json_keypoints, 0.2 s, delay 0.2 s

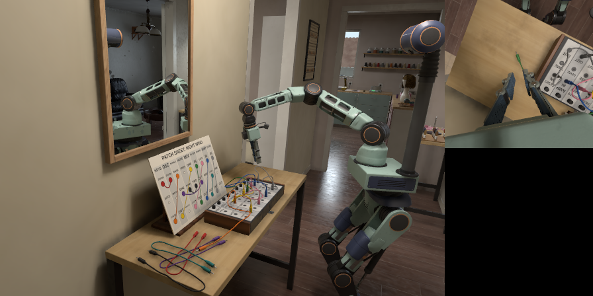R 570 -101 942, -26 -10 -96, -34 94 0, 24. Base. Camera 622 1502 1450, 8 -96 -28, -99 -9 3
{"arm": {"points": [600.6, -89.0, 1057.2, 577.4, -121.1, 941.9, 562.6, -80.0, 941.7]}, "base": [0.0, 0.0, 0.000]}

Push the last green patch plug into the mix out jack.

{"arm": {"points": [597.8, -82.4, 992.1, 552.7, -126.3, 887.7, 535.5, -86.1, 887.3]}, "base": [-0.1, 0.2, 0.000]}
